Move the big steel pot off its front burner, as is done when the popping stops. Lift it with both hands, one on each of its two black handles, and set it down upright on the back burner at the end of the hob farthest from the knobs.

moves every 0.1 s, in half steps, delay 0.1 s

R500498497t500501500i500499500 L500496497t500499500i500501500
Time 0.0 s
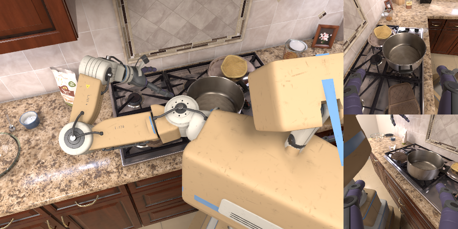C552 R617677378414542530535505594126t500426646i500574647e691667308 L484674426571561537544502410126t500575646i500426647e430651349

R496498510507500499500t500512500i500488500 L501496496507506502500t500488500i500512500
R488496531521500496500 L504498496518512502500i500512500
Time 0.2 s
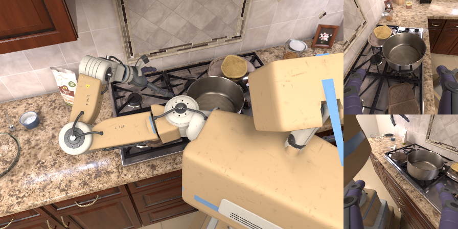C552 R616677379415542531535503594126t500429647i500571647e691667308 L484673426571560537543504410126t500572646i500429647e430651349

R480494556535500491500t500511499i500489499 L506498497530520502500t500489500i500511500
R471492576545500486500t500507499i500490499 L507496499540528503500t500493500i500511500
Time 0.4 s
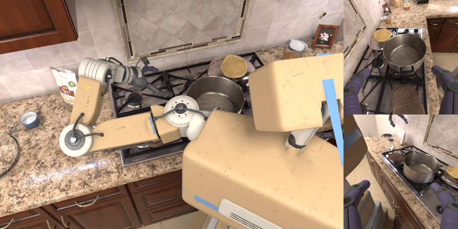C552 R614677385416540536534490593108t500438646i500562647e689668312 L485673426573557538536515408108t500563646i500438647e431653348

R466492586551502484500t500506500i500489500 L507498499547532505500t500494500i500511500
R466492592555504482500t500506500i500488500 L507498499549530505500t500495500i500511500
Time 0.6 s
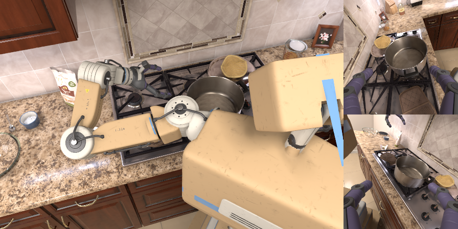C552 R610676395418538543533471590097t500442646i500556646e687670318 L486673427577552538524531408098t500558647i500444647e431655347

R468492590554504481500t500506500i500488500 L506496497549528505500t500494500i500511500
R468492587551506478500t500507500i500488500 L507496496549528505500t500493500i500511500
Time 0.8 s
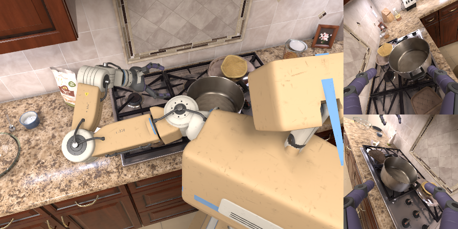C552 R607676406421534550531451582087t500445646i500548647e683672324 L486673427580546539514548414089t500555646i500450647e432657345

R466490589551506475500t500507500i500488500 L509496497552526505500t500492500i500511500
R468492590551508475500t500508500i500488500 L509496497552524505500t500492500i500511500
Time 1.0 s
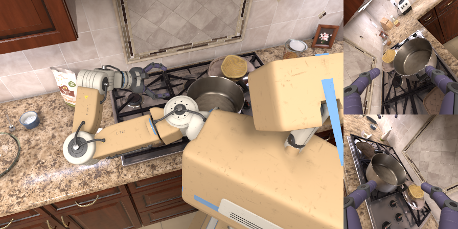C552 R603675416424531558527434570076t500450646i500542647e679673330 L487673427583540539504565424077t500551646i500457647e433659344

R469492589550508474500t500508500i500488500 L509496497552522505500t500492500i500512500e507524496
R466492589548510472500t500508500i500488500 L509496497555520505500t500492500i500512500e509528497
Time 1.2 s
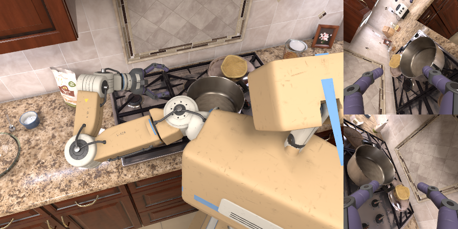C552 R599674426429527565521420556064t500455646i500535647e674674335 L488673427586534539497578438066t500546646i500463647e434661343

R468492587546512469500t500508500i500495500 L509496497555518505500t500492500i500511500
R469492586544512468500t500511500i500495500 L509498497552516505500t500490500i500506500
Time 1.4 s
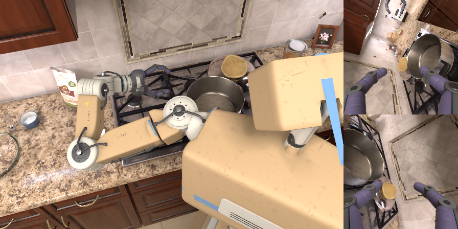C552 R595674437434523571513410541053t500459646i500529647e668674341 L489673427588527539492590457054t500541646i500470647e435664343

R474492576539510471500t500512500i500497500 L509498497547512505500t500488500i500504500
R475492566534510475500t500508500i500499500 L507496496541510505500t500492500
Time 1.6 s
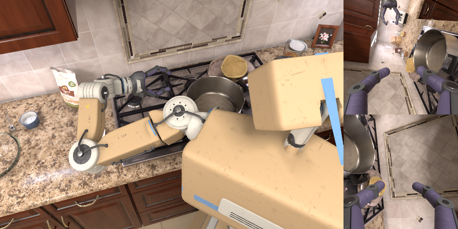C552 R592673446438519576504404527045t500467646i500528647e663674345 L490673427589522539488596474045t500534647i500473647e435666342

R481494552527510479500t500508498i500485496 L507496496534508503500t500492498i500515496
R487494538520508483500t500504500i500499500 L504496496524506502500t500496500i500501500
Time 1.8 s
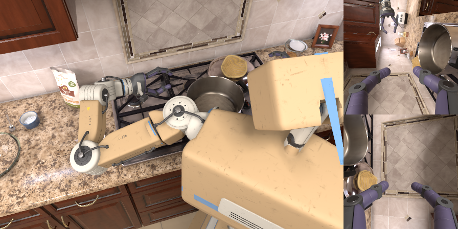C552 R590673452442516580496401517038t500471646i500525646e659673348 L491672427590518539486598487037t500529646i500476647e436667342

R493494521513506490500t500510498i500485496 L503496497516504502500t500497500i500498500
Rt500500501i500506502
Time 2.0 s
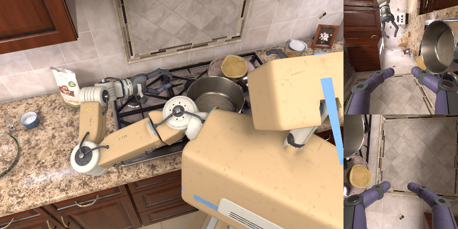C552 R589672456444514582492401512029t500475645i500521645e656673350 L491672427591516538486599494033t500527646i500478646e436667342

hold
R501498496i500509502
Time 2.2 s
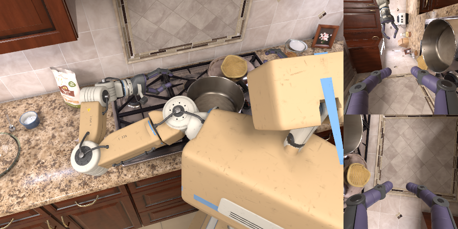C552 R589672456445514582492401511030t500475646i500522646e656673350 L491672427591516538486599494035t500527646i500475646e436667342

hold
hold
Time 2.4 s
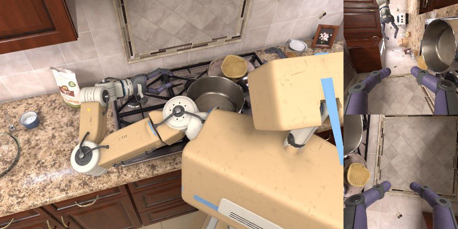C552 R589672456445514582492401511036t500473646i500526647e656673350 L491672427591516538486599494036t500527646i500474646e436667342

L500498494
R502494493 L502496493
L502494493
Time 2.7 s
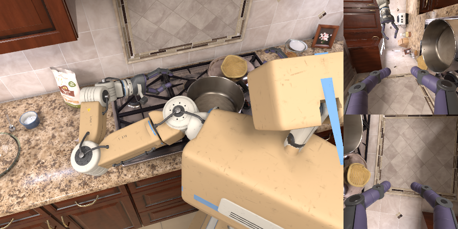C552 R589672456445514582492401512036t500473646i500526647e656673350 L491672427591516538486599494036t500527646i500474646e436667341

hold
hold
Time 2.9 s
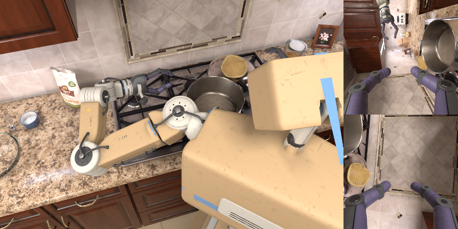C552 R589672455445514582492401512036t500473646i500526647e656673350 L491672427591516538485599494036t500527646i500474646e436667341

hold
R500500497 L503500497
R501508496e496512501 L501508496e497502500
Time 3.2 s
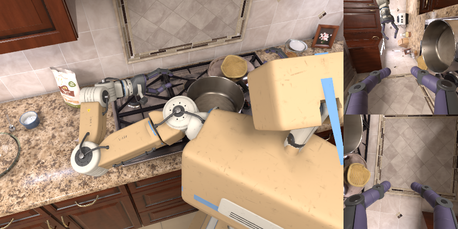C552 R589672455445514582492401511036t500473646i500526647e656673350 L491672427591516538486599494036t500527646i500474646e436667341

R501518496e491530503 L501518496e494506497
R501528496e489544503 L500526497e493514496
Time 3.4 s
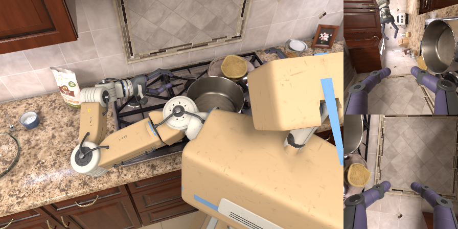C552 R589674455445514582492401512036t500473646i500526647e656676350 L491674427591516538485599494036t500527646i500474646e436668341

R500536497e487552501 L500536497e494522497
R500546497e486558500 L500546497e497526497
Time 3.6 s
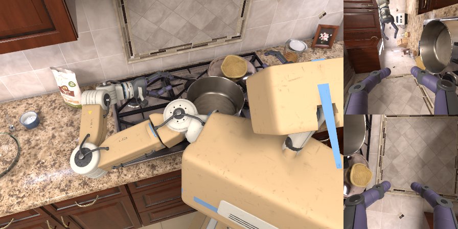C552 R589678455445514582492401512036t500473646i500526647e655682350 L491678427591516538485599494036t500526646i500474646e435670340

R501548496e486556497 L501548496e497526497
R501540496e489548500 L501542496e499526499
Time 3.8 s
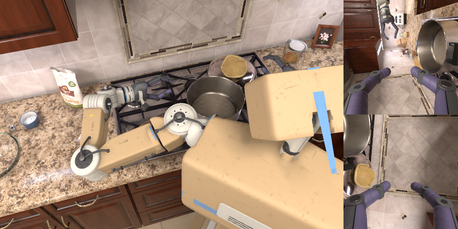C552 R589683455445514582492401512036t500473646i500526647e653689349 L491683427591516538485599494036t500526646i500474646e435673340

R501536496e491544503 L501536496e497528500
R501536496e491544503 L501534496e497530500
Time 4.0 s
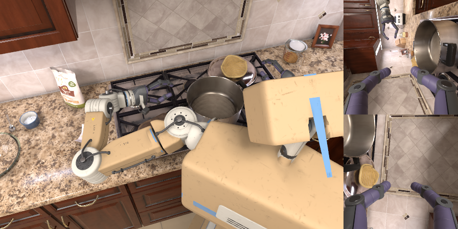C552 R589688455445514582492401511036t500473646i500526647e653694349 L491688427591516538486599494036t500526646i500474646e435676339

R501536496e491544503 L501536496e499532501
R500532497e494538503 L500532497e499528501
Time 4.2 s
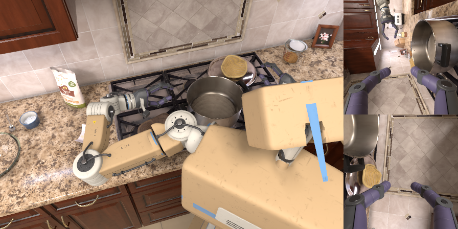C552 R589693455445514582492401512036t500473646i500526647e652699349 L491692427591516538486599494036t500526646i500474646e435680339

R500536497e493540501 L500536497e499528501
R500534497e494540503 L501534499e499530501
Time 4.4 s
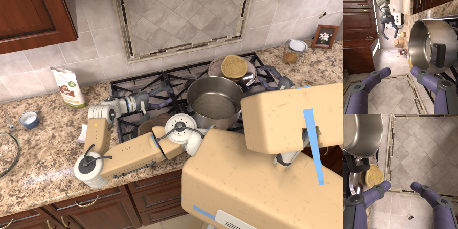C552 R589697455445514582492401511036t500473646i500526647e652703349 L491696427591516538486599494036t500526646i500474646e434683339

R501532496e494542503 L501534499e499530501
R501536496e493544501 L501538496e499532501
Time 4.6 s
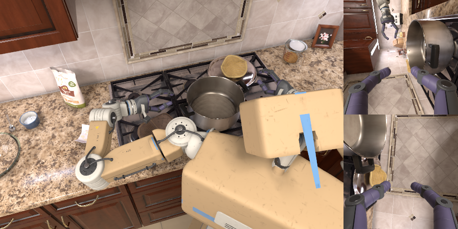C552 R589701455445514582492401512036t500473646i500526647e651708349 L491701427591516538486599494036t500526646i500474646e434686339

R501536496e493542501 L501534496e499530501
R501532499e494540503 L500530497e499528501
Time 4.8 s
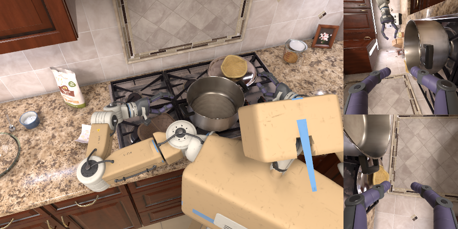C552 R589705455445514582492401512036t500473646i500526647e651713349 L491705427591516538486599494036t500526646i500474646e434689339

R500538497e493544504 L500536497e499532501
R500542497e493548501 L500540497e499534501
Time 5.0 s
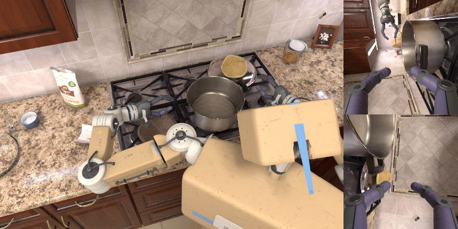C552 R589709455445514582493401511036t500473646i500526647e650718349 L491709427591516538485599494036t500526646i500474646e434693339

R501538496e493546501 L501540496e499532501
R501534496500500500500e494542503 L501536496e499530501
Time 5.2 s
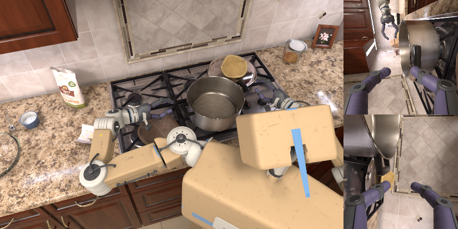C552 R589714455445514582492401512036t500473646i500526647e650723349 L491714427591516538485599494036t500526646i500474646e434696339

R500536497e491544503 L501536496e499530501
R500534497e491544503 L500534497e499528501
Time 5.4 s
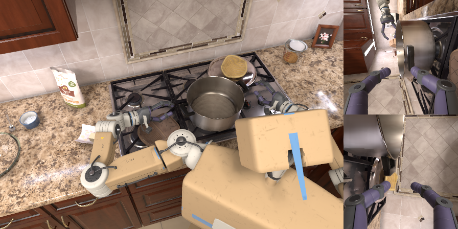C552 R589718455445514582492401512036t500473646i500526647e649728349 L491718427591516538486599494036t500526646i500474646e434699339

R501530496e493542504 L500530497e499528501
R501520496e494536506 L501520499e500524500
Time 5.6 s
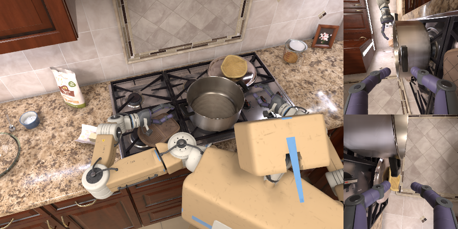C552 R589723455445514582492401512036t500473646i500526647e649733349 L491723427591516538486599494036t500526646i500474646e434703339

R500510497e493522504 L501510496e499510501
R500500497e494506503 Le499498501
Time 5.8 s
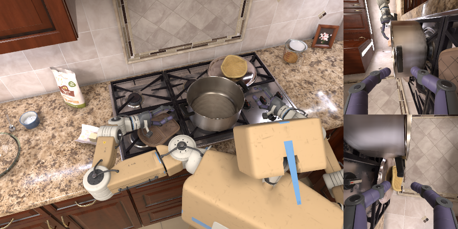C552 R589725455445514582492401512036t500473646i500526647e648736350 L491725427591516538485599494036t500526646i500474646e434704338

Re496500501
hold
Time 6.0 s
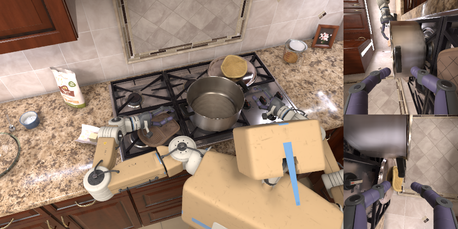C552 R589725455445514582492401512036t500473646i500526647e648736350 L491725427591516538486599494036t500526646i500474646e434703338

L501498499
hold
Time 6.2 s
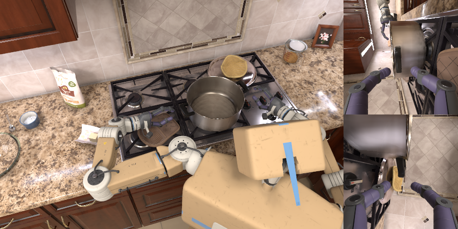C552 R589725455445514582492401512036t500473646i500526647e648736350 L491725427591516538486599494036t500526646i500474646e434703338

R491500506t500505500i500495500 L511498503t500495500i500505500
R474502522 L531500512
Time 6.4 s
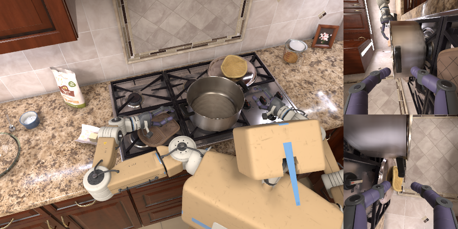C552 R589725455445514582492401512036t500473646i500526647e647736350 L491725427591516538486599494036t500526646i500474646e434704339

R463502536t500505500i500495500 L546502519500502500500t500495500
R461500538t500505500i500495500 L549502519t500495500i500505500
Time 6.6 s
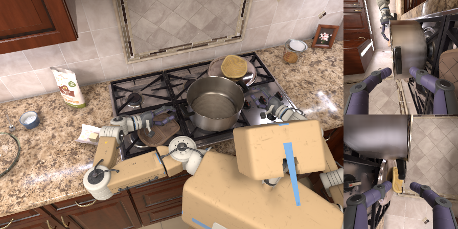C552 R585725459445514582492401512029t500478646i500522647e643733353 L496725429591516538486599494028t500522646i500478646e433705342

R470500532t500505500i500495500 L542500515t500495500i500505500
R480496525501500499500t500505500i500495500 L534496509t500495500i500505500
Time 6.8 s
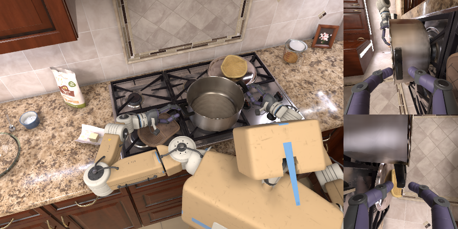C552 R581726464444514582492401512024t500480646i500520647e639731356 L501726432591516537486599494023t500520646i500480647e432707345

R487496515t500505500i500495500 L523496503t500495500i500505500
R494498506t500505500i500495500 Lt500495500i500505500
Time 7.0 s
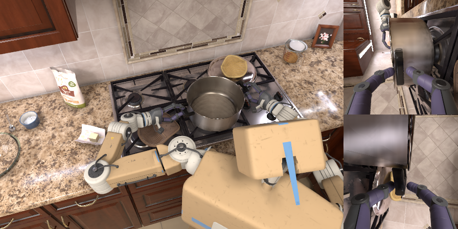C552 R579726466444514582492401511018t500483646i500517647e637728358 L504726433591516537486599494017t500517646i500483647e432707347

R499496499t500505500i500498500 Lt500495500i500505500
Rt500505500i500501500 Lt500496498i500506498
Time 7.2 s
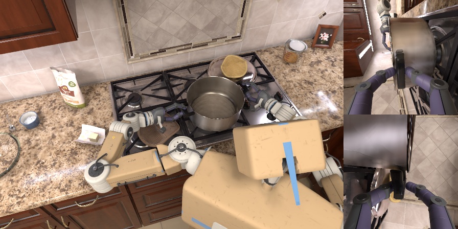C552 R578726467444514582492401511013t500486646i500516647e636728358 L505726433591516537486599494013t500514646i500485647e432708347

Rt500510495i500484493 Lt500484492i500523488
Rt500521489i500467482 Lt500474485i500538476
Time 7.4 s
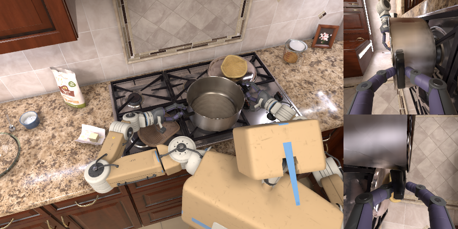C552 R579726467445514582492401511012t500488646i500516647e636728358 L505726433591516538486599494011t500513646i500486647e432708347

Rt500530481i500455469 Lt500470481i500543470
Ri500457470 L500496497
Rt500530481
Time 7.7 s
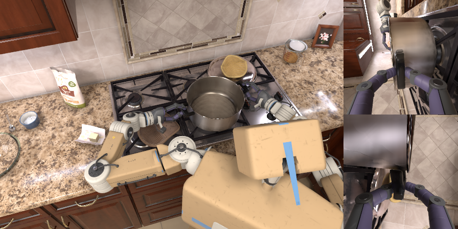C552 R578726467445514582492401511008t500488645i500513646e636728358 L505726433591515538486599494008t500512645i500487646e432708347

Ri500458471
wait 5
Re506490503
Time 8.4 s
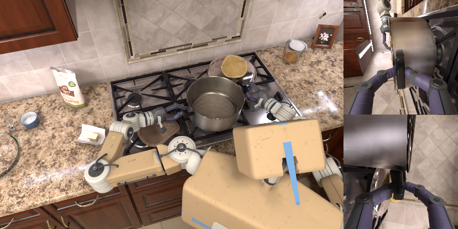C552 R578726467445514582492401511008t500489645i500513646e636728358 L505726433591515538486599494008t500512645i500487646e432708347

Re517480506
Re524472507
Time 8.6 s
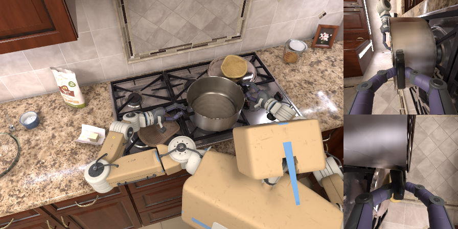C552 R578726467445514582492401511008t500489645i500513646e638726358 L505726433591515538486599494008t500512645i500487646e432708347

Re524468507
Re523466509
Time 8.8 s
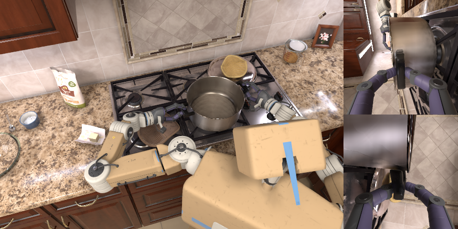C552 R578726467445514582492401511008t500489645i500513646e641723359 L505726433591515538486599494008t500512645i500487646e432707347

Re518466507
R501490496e513466510 L497492497
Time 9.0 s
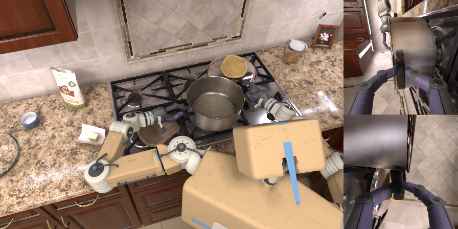C552 R578726467445514582492401511008t500489645i500513646e644720359 L505726433591515538486599494008t500512645i500487646e432708347

R503478494 L497480500
R502460493 L491462506500498500500
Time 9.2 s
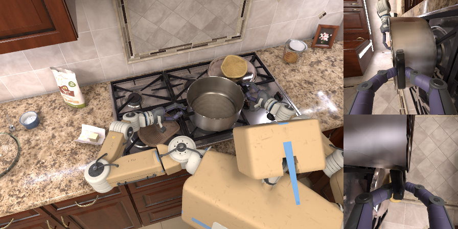C552 R578725467445514582492401511008t500488645i500513646e645718360 L504724434591516538486599494008t500513645i500488645e432707347

R496444490500498500500 L481446515501494501500
R492438486500496500500 L471442531501492501500
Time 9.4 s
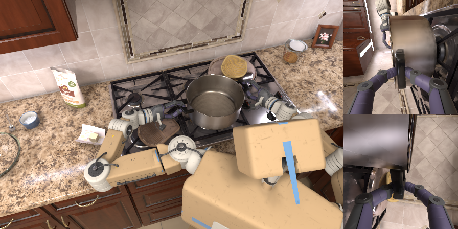C552 R578720466444514582491401512008t500488645i500513646e646715360 L503719436590516539485599493008t500513645i500488645e432706347

R488444481501494501500 L461448546501488499500
R482452479501494501500 L454454559501486499500
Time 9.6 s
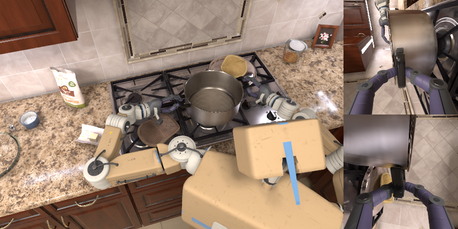C552 R576715465442514581492401512008t500488645i500513646e647713361 L499714441589516543486599493008t500513645i500488645e431705350

R476460476500494500500 L451462564500484500500
R473466473501492499500 L452472569500482500500i500540472
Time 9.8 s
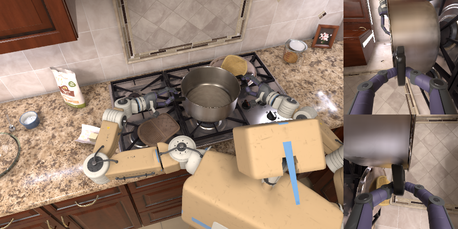C552 R573711463441515579491401512008t500488645i500513646e647711361 L493711448587516547486599492008t500513645i500488645e430703354

R468474470503492500500 L455480572503480500500
R465482470501492501500e493492504 L458486572503480500500
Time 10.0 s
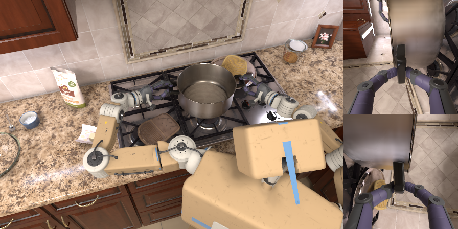C552 R570709460439514578491401511008t500488645i500512646e647711361 L488709457583516553487599492008t500513645i500488645e430702359

R459488470501492501500e491488506 L461490572500480500500
R454494470500492500500 L465496576500480500500
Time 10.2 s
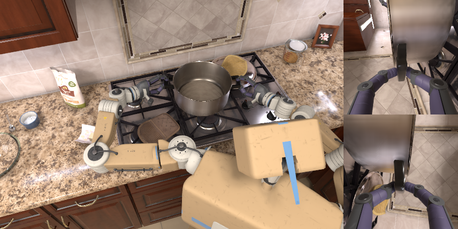C552 R565709457437514576491401511008t500488646i500512646e646710361 L484708465580515558488599491008t500513645i500489645e430702364

R447500468501492499500i500459473 L468502579501478501500
R441508468503490500500 L471510579501478501500i500539474
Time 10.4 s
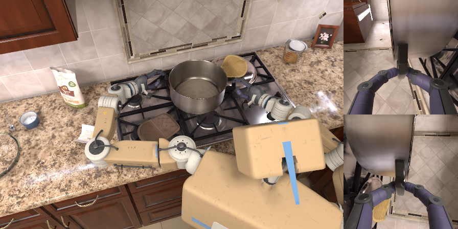C552 R559710454435515575490401511008t500488646i500512646e644710362 L480709475575516564488599490008t500513645i500489645e430701370

R437516470501490501500 L475520575500478500500
R440526472500492500500 L481530569500480500500
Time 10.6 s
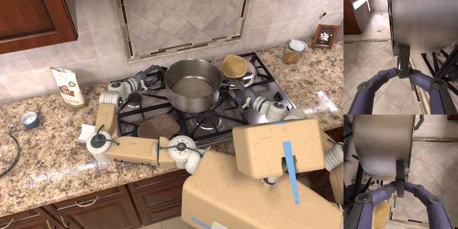C552 R552712452433514573491401511008t500488646i500512646e641713362 L477712484571515569489599489008t500514645i500489645e431701375

R447534477501492499500 L488536556500482500500
R458540480 L492540541501486501500
